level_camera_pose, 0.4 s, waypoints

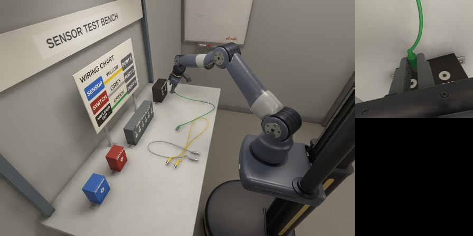R -44 647 1060, -27 96 7, -27 0 -96, 13. Base. Camera 1583, -1 64 77, 100 2 0
R489662515473596507473500404013 B500500500

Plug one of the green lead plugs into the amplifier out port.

R488662515472596507473500404000
